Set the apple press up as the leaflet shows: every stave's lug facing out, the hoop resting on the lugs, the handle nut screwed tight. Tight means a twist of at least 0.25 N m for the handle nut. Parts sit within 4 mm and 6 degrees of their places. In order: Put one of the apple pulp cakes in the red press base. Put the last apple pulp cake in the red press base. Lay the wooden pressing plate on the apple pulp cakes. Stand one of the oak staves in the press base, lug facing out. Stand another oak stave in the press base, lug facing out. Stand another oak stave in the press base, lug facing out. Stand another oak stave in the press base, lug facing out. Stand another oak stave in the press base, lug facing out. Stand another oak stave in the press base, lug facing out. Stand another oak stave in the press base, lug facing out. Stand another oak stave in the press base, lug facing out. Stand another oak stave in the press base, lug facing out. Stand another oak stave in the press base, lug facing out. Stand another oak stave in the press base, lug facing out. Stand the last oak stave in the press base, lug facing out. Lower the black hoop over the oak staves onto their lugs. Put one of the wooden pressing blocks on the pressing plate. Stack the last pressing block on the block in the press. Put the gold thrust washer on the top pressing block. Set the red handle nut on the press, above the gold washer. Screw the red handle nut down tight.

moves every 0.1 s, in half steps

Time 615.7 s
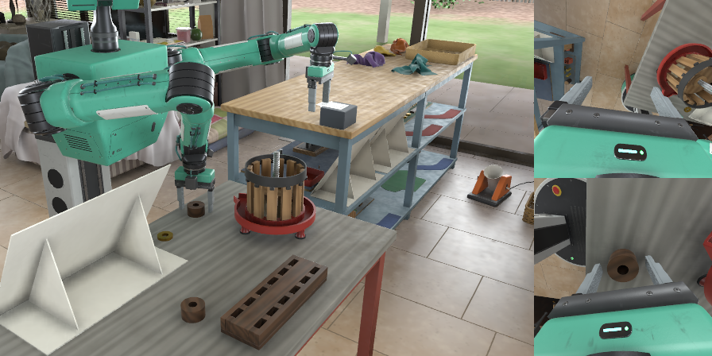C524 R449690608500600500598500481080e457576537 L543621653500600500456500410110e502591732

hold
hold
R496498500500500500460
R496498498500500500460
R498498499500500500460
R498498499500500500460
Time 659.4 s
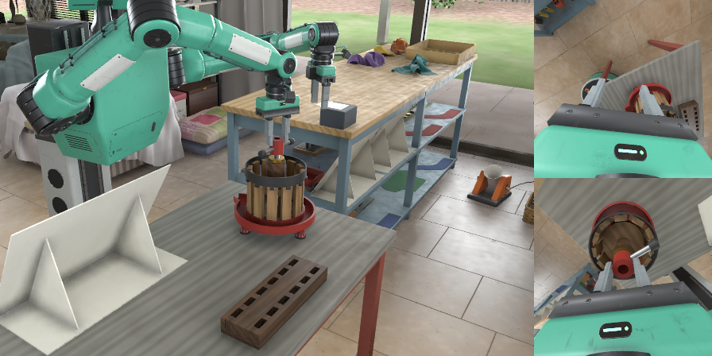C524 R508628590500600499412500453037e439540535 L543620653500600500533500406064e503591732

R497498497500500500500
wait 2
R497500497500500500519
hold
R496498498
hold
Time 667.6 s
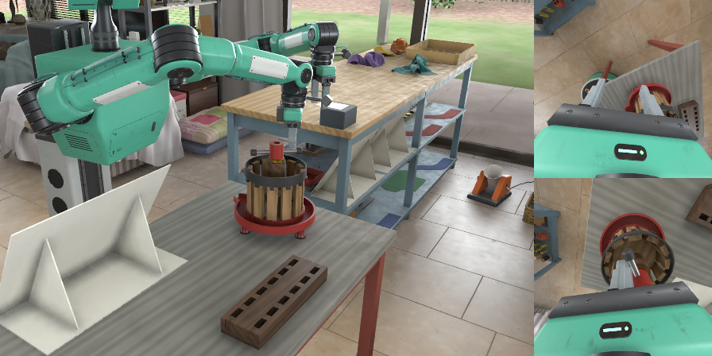C524 R520635594500600500492500400000e450557535 L543620653500600500533500406064e503590732

R488498423500492500500
R471494431499492497500
R475468457499494497500
R488444484
R497448501
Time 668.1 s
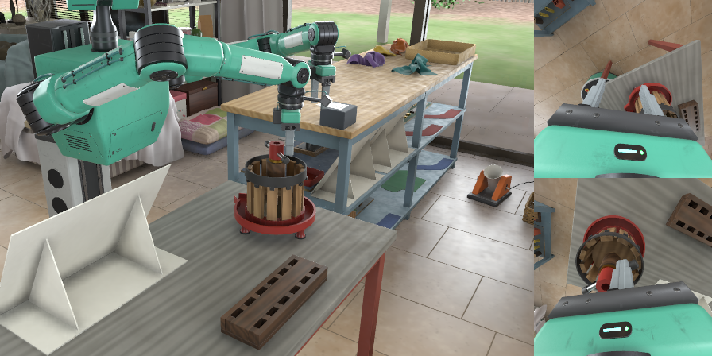C524 R517630580501600500498500400000e444554524 L543620652500600500533500406064e503590732

R498470504
hold
hold
hold
hold
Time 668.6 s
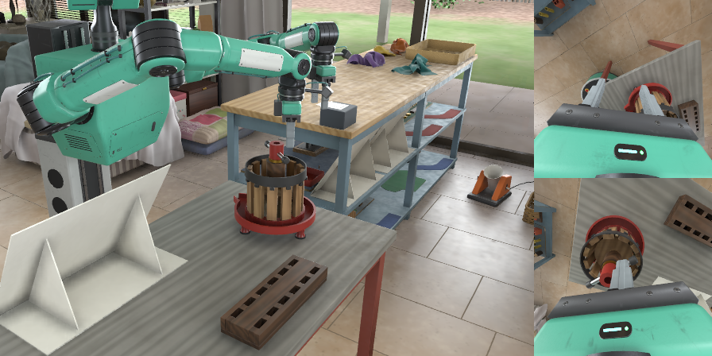C524 R517626580500600500498500400000e443552525 L543620652500600500533500406064e503590732

R498496499
hold
R496496498
hold
hold
hold
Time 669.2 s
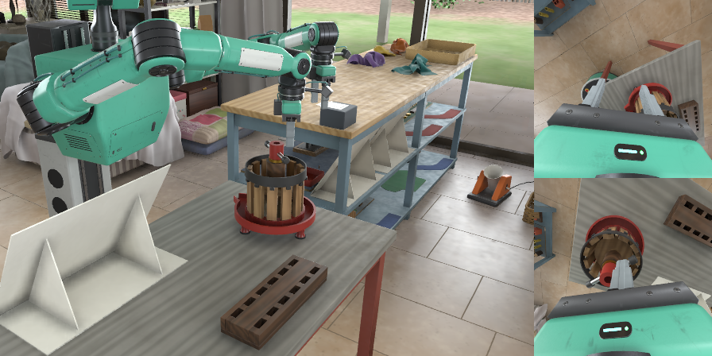C524 R517626580500600500498500400000e443552525 L543620652500600500533500406064e503590732

R481498518500500500540e500492511
R465496535500500500540
R457496544500500500540
R461502540502502501527
R473520527
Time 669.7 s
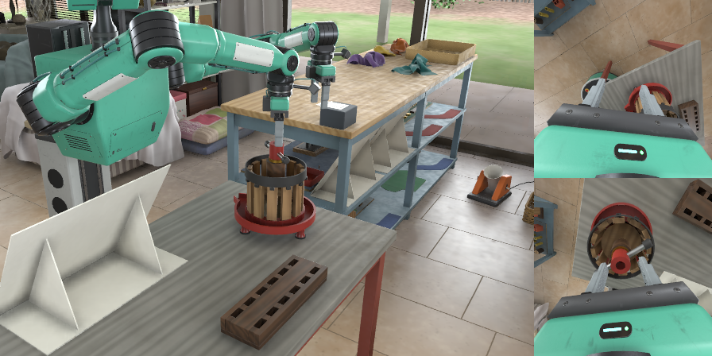C524 R509626589500600500497500400058e442549527 L543620653500600500533500406064e503591732

R486532511
R493526501
hold
hold
hold
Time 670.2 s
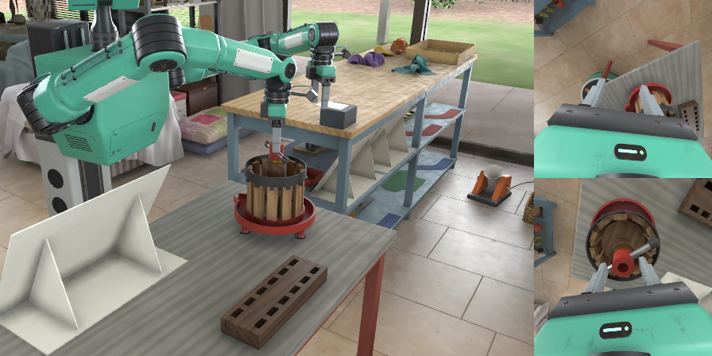C524 R508631590500600500497500400058e443550527 L543620652500600500533500406064e503591732

R498498499500500500460
R498498499500500500460
R498498499500500500460
R498498499500500500463
hold
hold
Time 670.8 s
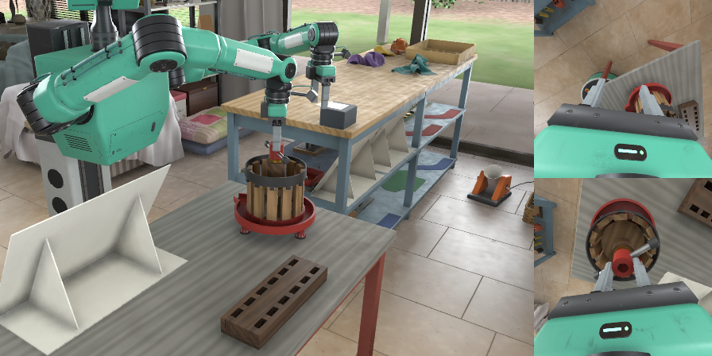C524 R508631590500600500497500400037e443551527 L543620652500600500533500406064e503591732

R498498499500514500500
R498498499500540500500
R498498499500560500500
R498498499500566500500
R498498499500566500500e497478523
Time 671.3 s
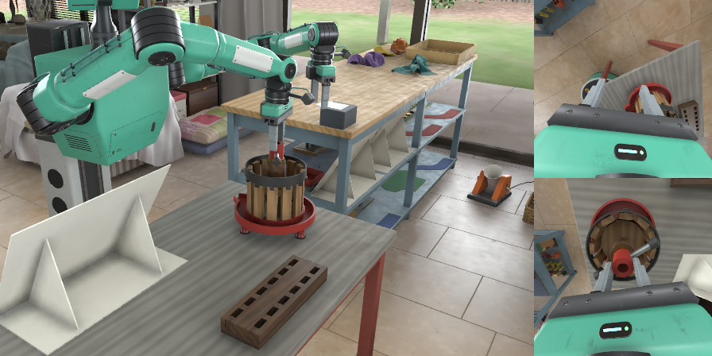C524 R508631590499600501456500410037e443548529 L543620653500600500533500406064e503591732

R498498499498566499500
R496498498498562499500
R496498498498552499500
R496498498500544500500
R496498498500544500500
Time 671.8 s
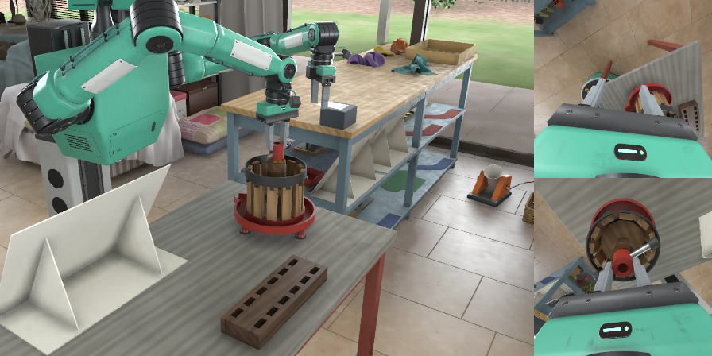C524 R508631590500600501419500442037e441542534 L543620653500600500533500406064e503590732

R496498498500536500500
hold
R496498498500508500500
hold
hold
R497498497498504499518
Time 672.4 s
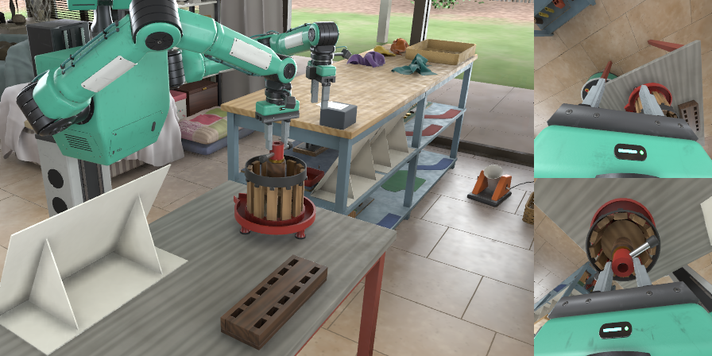C524 R508631590500600501413500451038e440541535 L543620653500600500533500406064e503590732

hold
hold
hold
R497484501
R497460501
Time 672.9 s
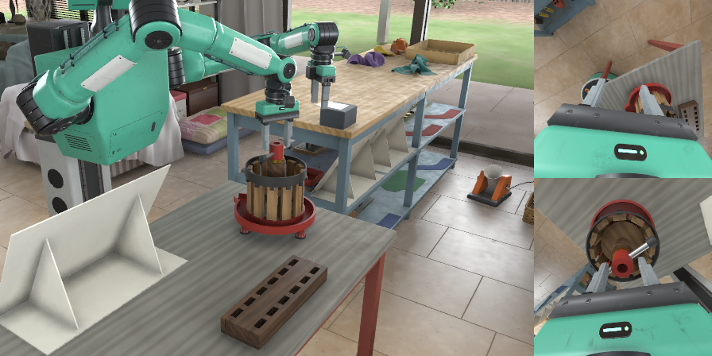C524 R508630590500600500412500453056e440540536 L543620652500600500533500406064e503590732

R491436492
R479420473
R465424450
R450444430502500501500
R440464417
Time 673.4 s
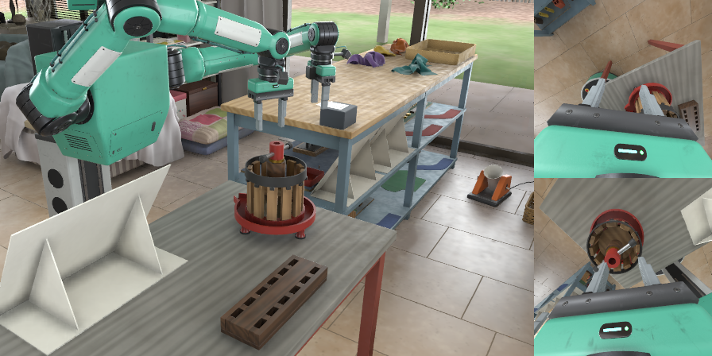C524 R502613581500600500412500453056e429532527 L543620653500600500533500406064e503590732

R436478411e434482432
R437484414
R439482419
R455486439
R476492470
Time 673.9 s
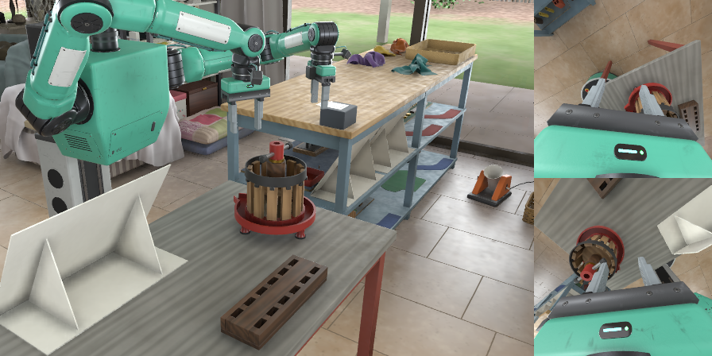C524 R487609560500600501412501453056e411529510 L543620652500600500533500406064e503590732

hold
hold
hold
hold
hold
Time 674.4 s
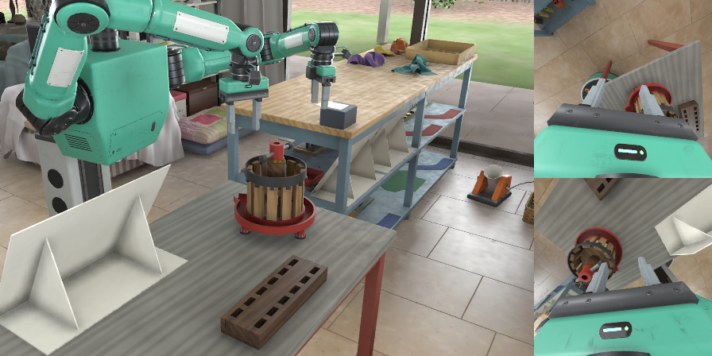C524 R487608559500600500412500453056e411529510 L543620653500600500533500406064e503590732

hold
R498498499
hold
hold
hold
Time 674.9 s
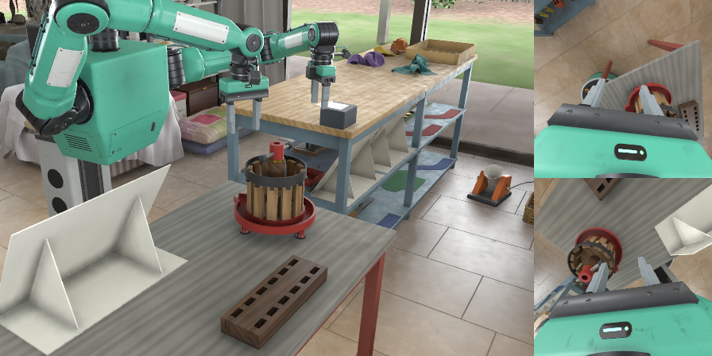C524 R487608559500600500412500453056e411529510 L543620653500600500533500406064e503590732

hold
hold
hold
hold
hold
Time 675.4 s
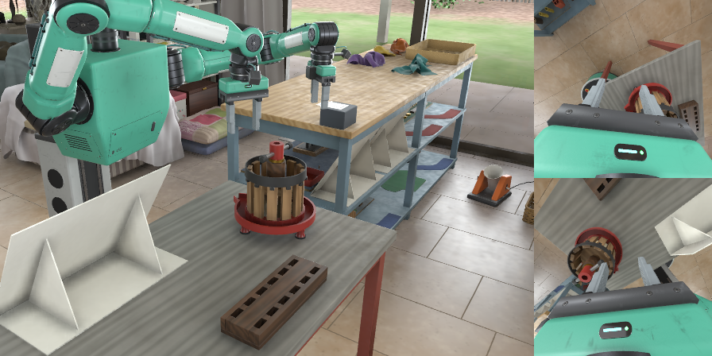C524 R487608559500600500412500453056e411529510 L543620652500600500533500406064e503590732

done
